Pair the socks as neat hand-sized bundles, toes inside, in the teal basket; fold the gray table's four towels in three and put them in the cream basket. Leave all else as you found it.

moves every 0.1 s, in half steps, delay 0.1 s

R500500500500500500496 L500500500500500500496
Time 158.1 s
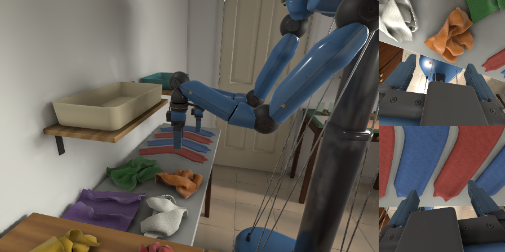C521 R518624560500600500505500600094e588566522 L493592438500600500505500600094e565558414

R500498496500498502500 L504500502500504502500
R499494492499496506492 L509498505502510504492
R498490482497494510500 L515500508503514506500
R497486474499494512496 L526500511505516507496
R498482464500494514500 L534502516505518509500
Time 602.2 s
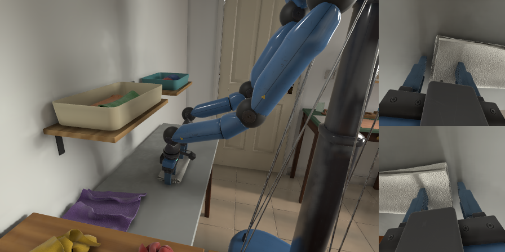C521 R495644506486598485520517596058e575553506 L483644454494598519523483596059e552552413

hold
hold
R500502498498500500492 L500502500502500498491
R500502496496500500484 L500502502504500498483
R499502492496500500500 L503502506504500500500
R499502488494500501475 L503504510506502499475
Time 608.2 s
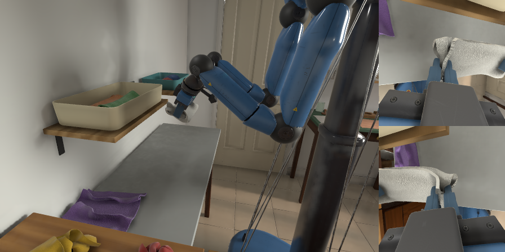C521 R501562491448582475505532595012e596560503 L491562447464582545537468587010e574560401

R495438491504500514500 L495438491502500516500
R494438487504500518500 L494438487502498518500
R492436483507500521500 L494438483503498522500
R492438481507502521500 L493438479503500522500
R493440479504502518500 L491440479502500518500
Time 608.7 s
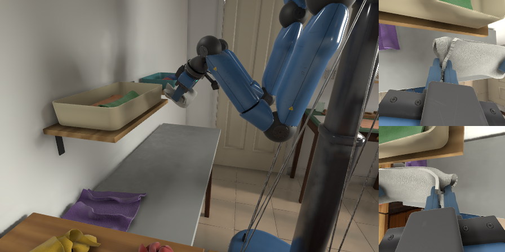C521 R499544487435573480500527596012e592559501 L489544443450573547541473587010e571559401

R489442477503500512500 L487442479501500512500
R481444478503500508500 L481444478499500508500
R471446479 L471446477
R461450479500500502500 L461450481500500504500
R455462481 L455462481
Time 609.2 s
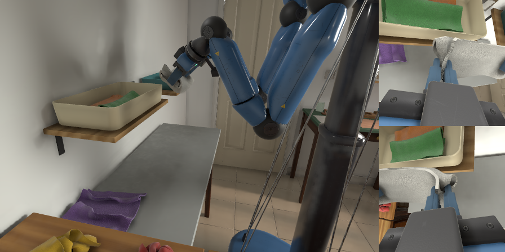C521 R492529481430569481499525597012e578555498 L483529437445569547543475587010e558556402

R456474483 L455476481
R454484485498500498500 L452486484498502498500
R448490488497500494500 L448490488497500494500
R442492491497500492500 L442492491497500490500
R439494491497500490500 L439496491497500490500
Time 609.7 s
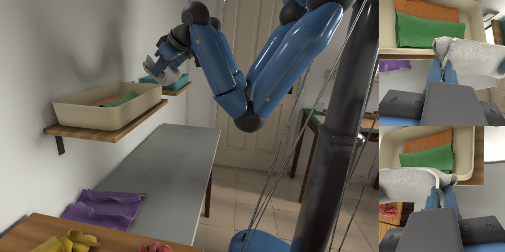C521 R478525477433571480499526597012e564548495 L468525433448571547542474587010e543549401

R437498494499500490500 L437498492497500490500
R437500496499500490500 L437498494497500490500
R439500495497500488500 L441500493497500490500
R443500497497500488500 L443502495497500490500
R443504497497500488500 L443504495497500488500
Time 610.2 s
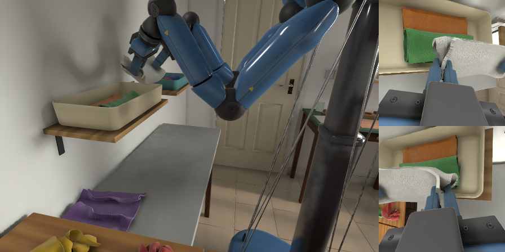C521 R462525475440577479502528596012e550537495 L452525432455577545540472587010e529540401

R443506497497500488500 L441506495497500488500
R441510497497500488500 L441508497497500488500
R441512499499502488500 L441510497497498488500
R444512501499502488500 L443514499495498489500
R446514503497500488500 L448516500495500489500
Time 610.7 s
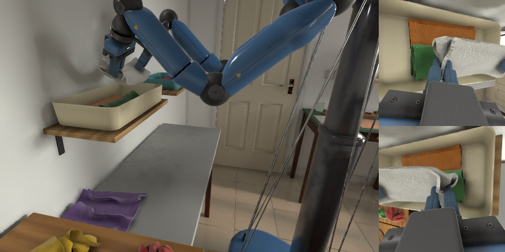C521 R446528475450584477506530595012e538524495 L436528431465583543536469588010e517528402

R448522506496500486500 L448520504496500486500
R447530508496500486500 L446528506496498486500
R450536506496500486500 L450534506496500486500
R458540505496500486500 L458540505497500488500
R472538505497500490500 L472540503497498490500
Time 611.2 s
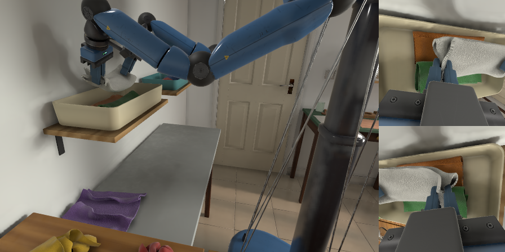C521 R431536476462589474510532594012e528507496 L421535432478589540532468589010e507514403

R486536504499500494500 L486536502497498492500
R496530502500502496500 L496528500
R500522502 L500520500500500498500
R500510502500500498500 L502512500
hold
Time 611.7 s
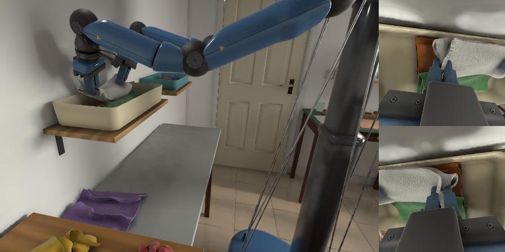C521 R428544476467590473512533594012e526503497 L418544433482590539530467589010e506511403

hold
R502502500
R502500500
hold
hold
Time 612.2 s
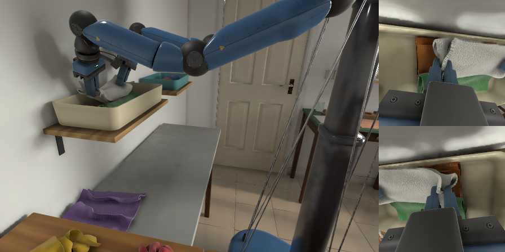C521 R428544476467590473512533594012e526503497 L418544433482590539530467590010e506511403

R502506500 L500506500
R500516502 L500516498
R500524502 L502524498
R502526502 L502528498
R502524502 L500524498
R502518502 L502518498
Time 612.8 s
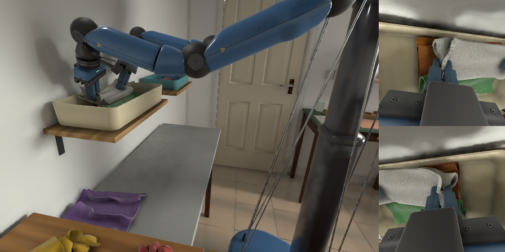C521 R428550477467590473512533594012e527505497 L418550432482590539530467589010e507513403

R502510502
L502502498
hold
hold
R500498502500500500510 L500498498498500500510
R501498506500500500516 L500498496498500500519
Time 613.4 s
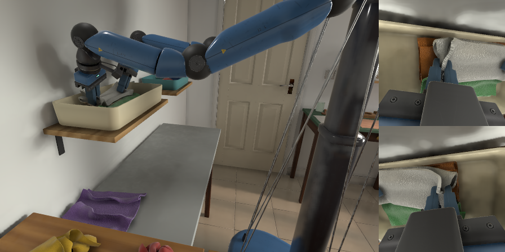C521 R428552477467590472512533594012e527505497 L418552432482590539530467590010e507513403

R503498510502500500500 L499498492
R503498512502502500530 L499498488498498500533
R503498510502502500500 L499498488
R503498510502500500503 L499498490498500500511
R503498512502500500500 L499498488498500500500
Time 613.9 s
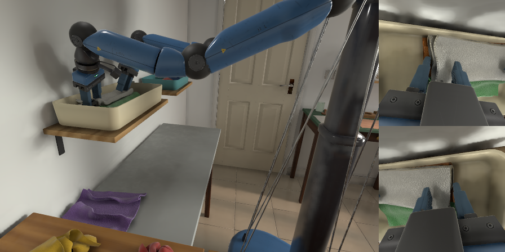C521 R429551480467591474513531594045e528506498 L418551429482591537530469590045e507513402

R504498514502500500503 L498496486498500500503
R506496515502500502500 L496496484498498502500
R506494515504502502500 L496496484496498502500
R506494515 L500494486496500502500
R506492513504500502500 L501492488496500502500
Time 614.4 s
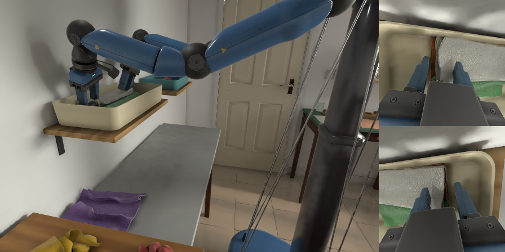C521 R430550484467591477513529595048e529509500 L417550425480592535529472591048e507513401

R507488509504500503500 L503488490498498504500
R509480507504502503503 L505478491499498506503
R513470506505502505500 L509470491497498508500
R517462504507502507500 L513462492497498508500
R518460502507502507500 L517462494497498508500
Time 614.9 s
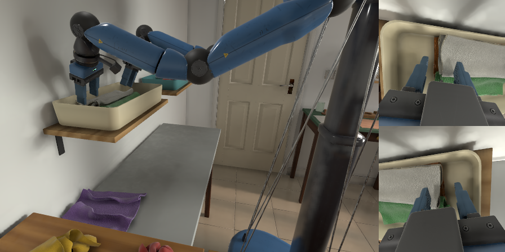C521 R433544486462591482513525596051e532514499 L418544423474591533529475592051e509517400

R522462501507502507500 L521462493497500508500
R530466498507502507500 L530466494497500510500
R538468495507502509497 L537466493497498512497
R545468492507502511500 L548468496499498512500
R551470492507502511495 L552470498499498512500
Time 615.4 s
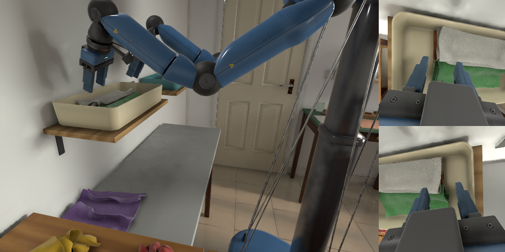C521 R442534485454588489513519597051e538524497 L427534421463588530530481593051e516526400

R545476492507502509500 L544476499499498510496
R532484494505500505500 L532484498499498506500
R514494496502500502500 L516494500498500504500
hold
hold
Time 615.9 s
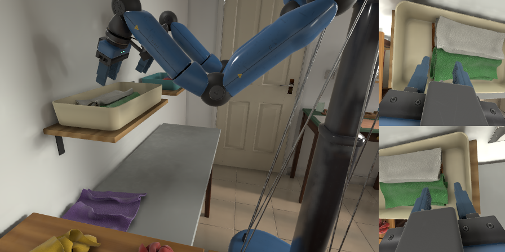C521 R449531484449586492513517598046e542529495 L435531421457586529531484594047e521532400

L498500500
R502498500
hold
hold
hold
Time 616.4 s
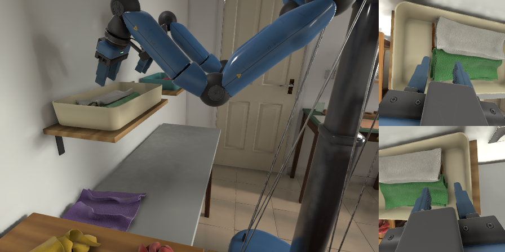C521 R449531484449586492513517598046e542529495 L435531421458586529531484594047e520532400

hold
R508500499502500504500 L508500499500500502500
R522500495503502508500 L522498495499498506500
R539498489505502507500 L539498491499498510500
R554496483505502509500 L555498489499498512497
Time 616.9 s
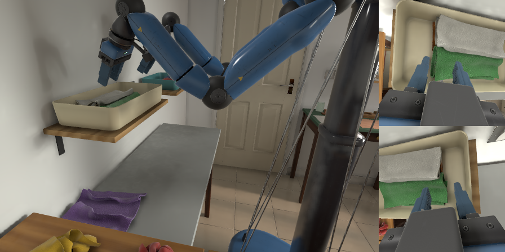C521 R455530483445583495513514598046e546533494 L441531419453584528530486594047e525536400

R568498478505502511500 L567498486499498512497
R572500477505502509500 L573498483499498512500
R568500478505502509500 L571500485499498510500
R564502478505502507500 L569502488499498508500
R564508476505502505500 L569508488501498508500
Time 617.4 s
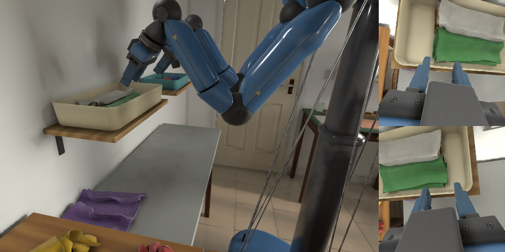C521 R474531476437578500514511598046e560544490 L460531416443578527530489595044e540548398

R565514474505502505500 L569514488501498506500
R567522470505502505500 L573522487498498504500
R565528468502502504500 L575528487498498504500
R553532471502502504500 L561532491499498506500
R538536477504502503500 L543536493
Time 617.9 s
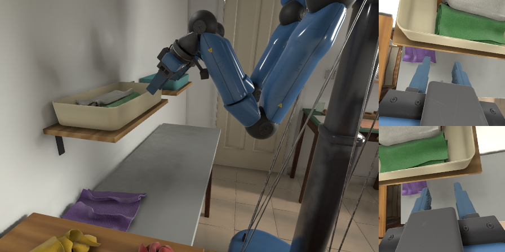C521 R489537469434575503515509598046e577553487 L477537413439575525529492595044e561557397

R518544482502502496500 L528544495498500496500
R504552483499502488500 L514554496495498489500
R500562484498502480500 L505564495494498481500
R502570486497502476500 L507570495493498477500
R502568486497500476500 L509568495493498477500
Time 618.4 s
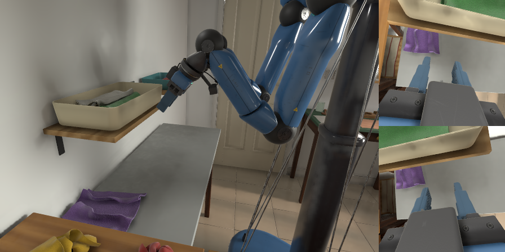C521 R492552464444583504518507598046e581555488 L482552411448583521526493596044e570559397

R505560487497500478500 L509560495492500481500
R505544491498502484500 L507544495494500485500
R505530493499500488500 L505528495497498488500
R503514496 L502514498
hold
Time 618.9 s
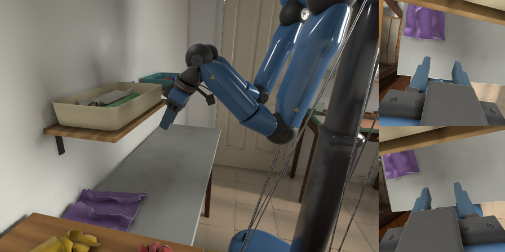C521 R493564462456590503519506598046e580554488 L483564410459590516525494597044e571559397

R500500500
hold
B500501500
B500508500
B501520500
B501532500
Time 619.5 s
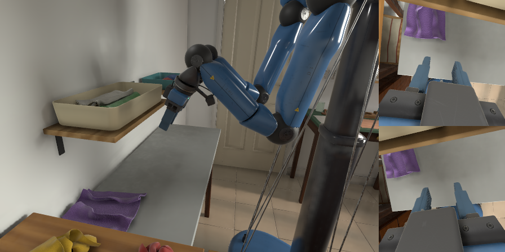C521 R492563460456590503519507598046e579554484 L483563408459590516525494597044e570559394

B502539500
B502541500
L499502492 B501537501
B501527500
B501513500
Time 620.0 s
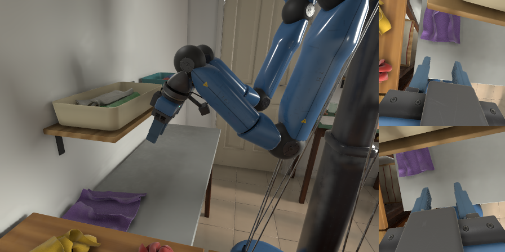C521 R486564436456590504519505598046e574554465 L477564385459590517524493597044e565559374

hold
hold
hold
hold
hold
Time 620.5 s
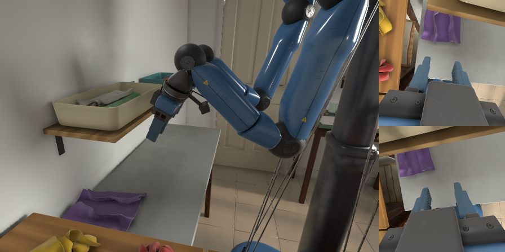C521 R487563439456590503519506598046e573554464 L477563387459590516524494597044e565559374

hold
hold
hold
hold
hold
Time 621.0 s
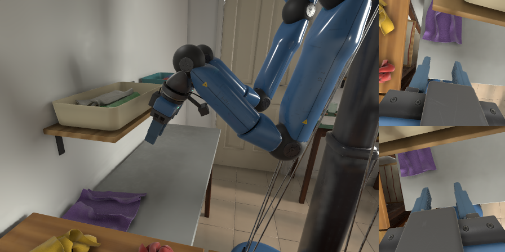C521 R486564438456590503519506598046e573554464 L477563387459590516524494597044e565559374

R500502498 L500504498
R500512496e500512500 L500512496e500512500
R500522496e500524500 L500522496e498524500
R500532500e498534500 L500532500e498534500
R500540502e500540500 L500540502e502540500
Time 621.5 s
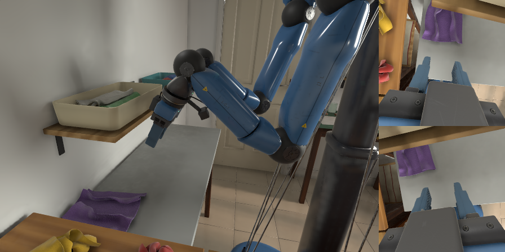C521 R486570438456590503519506598046e573559464 L477570386459590516524493597044e565564374

R500550502e504544502 L500548502e506542499
R500550502e504542502 L500548502e506542499
R502542500e502542502 L500544500e504540500
R500538498e500540500 L502540498e500540500
R500538498e500540500 L502540498e500540500
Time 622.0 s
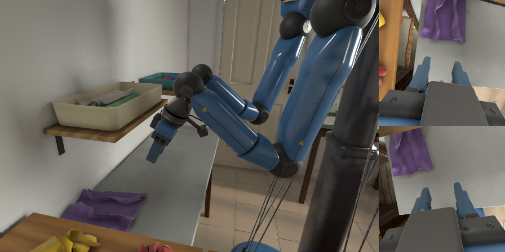C521 R486581438456590503519506598046e574570464 L477581386459590516524494597044e566576374

R500538500e498540500 L500538500e498540500
R500538500e500540500 L500538502e498540500
R500540500e500540500 L500540502e500540500
R500540500e500540500 L500540500e500540500
R500540500e500540500 L500540498e500540500
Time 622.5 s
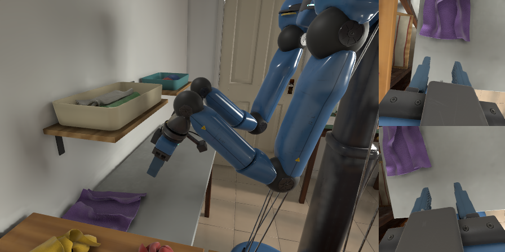C521 R486592438456590503519506598046e574582464 L477593386459590516524494597044e566587374

R500540500e500540500 L500540500e500540500
R502536500e500540500 L502536500e498540500
R502540500e500540500 L502538500e500540500
R500540500e500540500 L500540500e500540500
R500540500e500540500 L500540500e500540500
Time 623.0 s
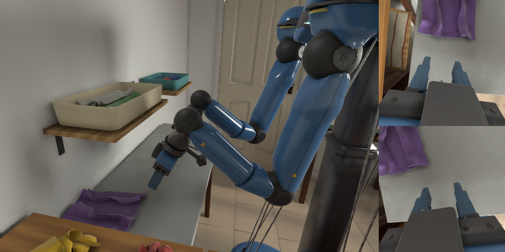C521 R486604438456590503519506598046e574593464 L477604386459590516524494597044e566598374

R500536500e498540500 L500538500e498540500
R500538500e500540500 L500538500e498540500
R500538500e500540500 L500538500e500540500
R500536500e498540500 L500534500e496540500
R500526500e494536497 L500524500e492538501
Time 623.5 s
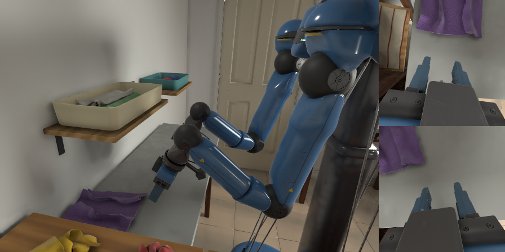C521 R486615438456590503519506598046e574604464 L477615386459590516524494597044e566609374

R500512500e496522498 L500514500e494522501
hold
hold
R502502502
hold
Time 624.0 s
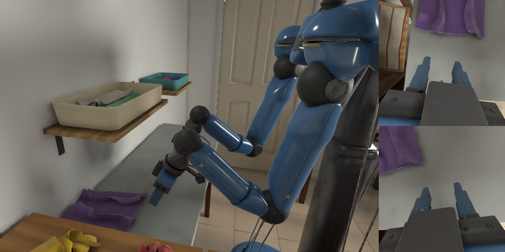C521 R486616438456590503519506598046e573607464 L477616386459590516524494597044e565612374

hold
R494504497500498498497
R487510494500498496500
R477516491499498494500
R466520486499496494500
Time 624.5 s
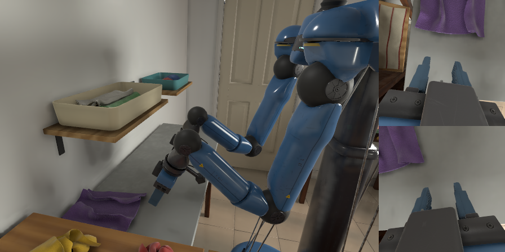C521 R482619436459591502518506598043e571605463 L477616386459590516524494597044e565612374

R460526483497494492500
R455530481497494492500
R454530483499494492500
R456530483499494490500
R460528485497496490500
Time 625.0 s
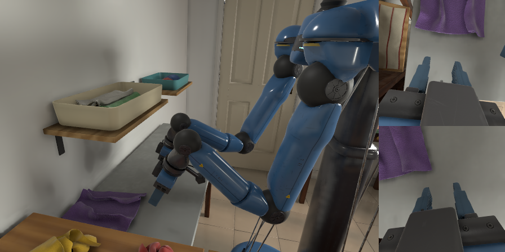C521 R471626432466594499513506599043e560600460 L477616386459590516524494597044e565612374

R464526486497496492500
R466526486499494490500
R466526486500494486500
R466524488500496484500
R469524490498496486500
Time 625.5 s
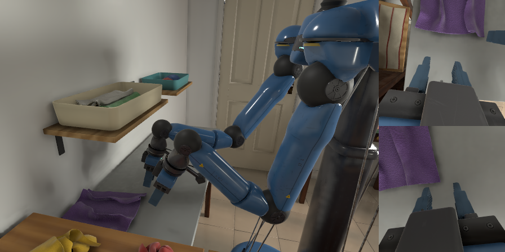C521 R460635428480598497509505599043e548590457 L477616386459590516524494597044e565612374

R477518495499496490500
R485510496499498494500
R494504497500498496500
hold
hold
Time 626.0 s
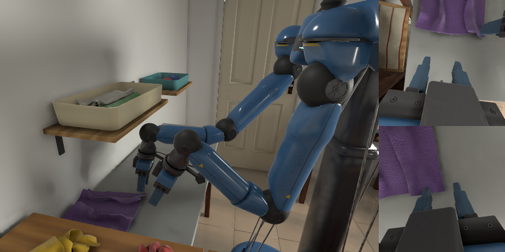C521 R458637427485599496507505600043e542584456 L477616386459590516524494597044e565612374

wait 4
R500498498
hold
hold
hold
R500510500
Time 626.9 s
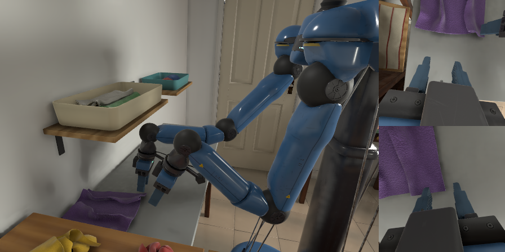C521 R457637427484599496507505600043e542584456 L477616386459590516524494597044e565612374

R498520498500498496500
R496526498
R494526499500498496500
R498524498
R500518498500500496500
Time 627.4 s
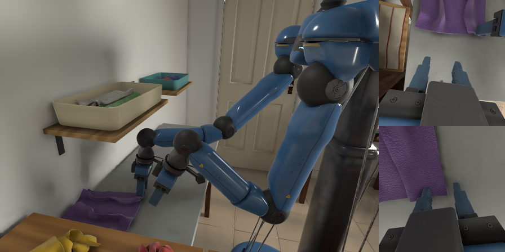C521 R456643427488599496506505600043e539581455 L477616386459590516524494597044e565612374

R500514500
R500508500
hold
hold
R500504498500500500489
R502504496500500500478
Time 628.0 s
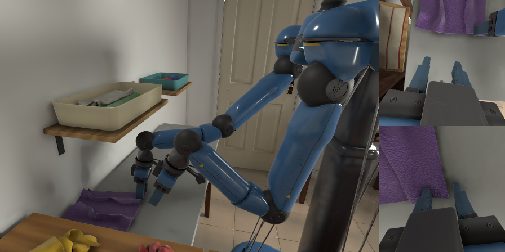C521 R456645426489599495506506600043e538580455 L477616386459590516524494597044e565612374

R501504492
R501504488502500498468
R501504488
R501506488502500500491
R501506492500500500495
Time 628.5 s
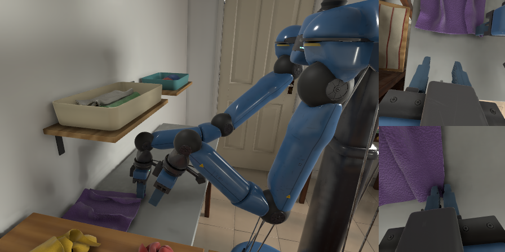C521 R456645423489599495506505600007e537578453 L477616386459590516524494597044e565612374

R501506494
hold
hold
hold
R504504502500498500490 L500500502496508500500
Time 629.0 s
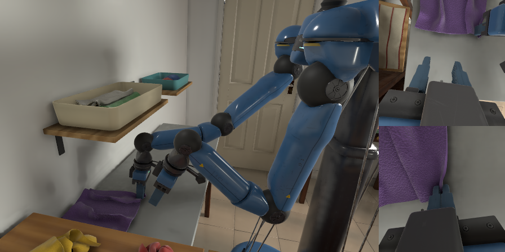C521 R456645422489599495506506600004e537577453 L477616386459590516525494597044e565612374

R506502503500498502500 L500500502494516503500
R509500505500498502500 L498500504492520503500
R511496509500496502500 L499502506489522505500
R513494510498496502500 L499502508489526505500
R514492512498496502500 L501502510489526505500
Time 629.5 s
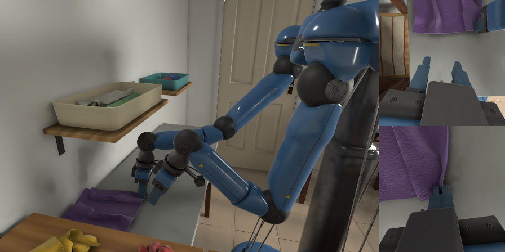C521 R458644424487599494504507600004e541583455 L477617387459590517543503590044e565612374

R516494512 L499500510488526503500
R515496510500498502500 L499502508488526503500
R513498510 L499502508488524503500
R515500510500498502500 L501502508490524503500
R518498512500496502500 L499502510490524503500
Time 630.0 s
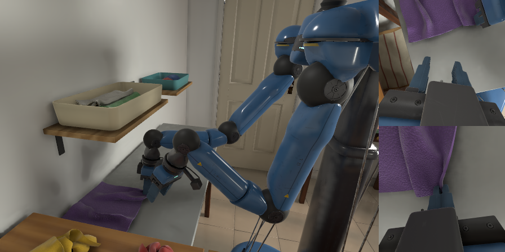C521 R462643427485599493502507600004e546589457 L477617390460590517563514576044e564612375

R518498512 L499502510488524503500
R518498512500498502500 L499502510489524505500
R520498514 L499502510490526503500
R522500513500498500500 L499504512490526503500
R522498513500498500500 L497504512488524503500
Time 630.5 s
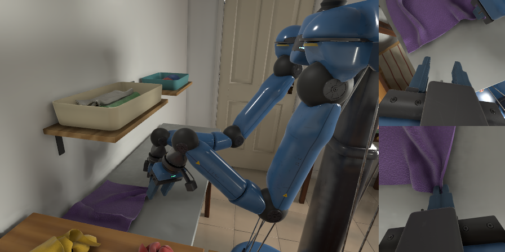C521 R467643430484598493500507600004e552594460 L476618393461590517579523557044e564612375

R522500515500498502500 L497504512488524503500
R522500515 L497502512490526503500
R524500515500498500500 L499502512490526503500
R524498515 L499504512488526503500
R524498515500498500500 L498504514488524503500
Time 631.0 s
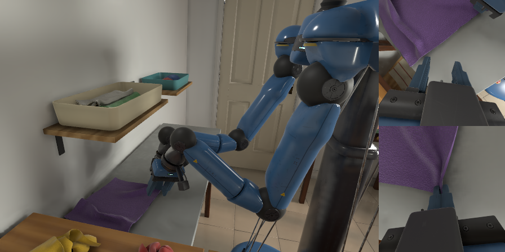C521 R474643435483598493498507600004e558599463 L476619396462591517589531533044e563612376

R524500515500498502500 L498504514488524503500
R522500515500498502500 L498504514488526503500
R524500515 L498502514490526503500
R524500513500498500500 L498502514490524503500
R524498513 L496504515488524503500
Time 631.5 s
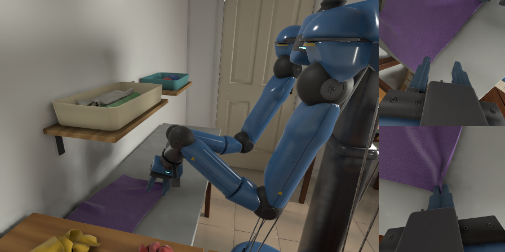C521 R481642439482598492497507600004e565603466 L475620401463592516593536505044e561611377

R524500515500498502500 L496504515488526503500
R522500515 L498504514490526503500
R522500515500496500500 L498504514490526503500
R522500513 L496504515490526503500
R524500515500498502500 L496504517490528503500
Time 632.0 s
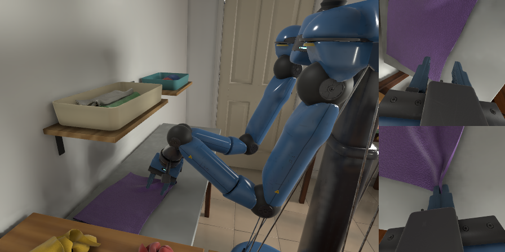C521 R487642443481598492494507600004e571607469 L474622405465592516590538477044e560611379

R524500515500498502500 L494504521488530503500
R526500517500496502500 L495504523489532505500
R528500517 L493506523488532503500
R528498517500498500500 L493506523488534503500
R528500519500496500500 L493506523488534503500
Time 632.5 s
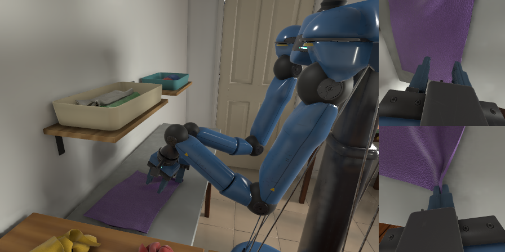C521 R495642448480598491492507599004e579610472 L472624411466593516576537446044e557610381

R528500519500496502500 L493506525488534503500
R528500517 L491506525486534504500
R528500517500496502500 L491506523486532504500
R526500517 L493506525488532503500
R524500517 L493506523490532503500
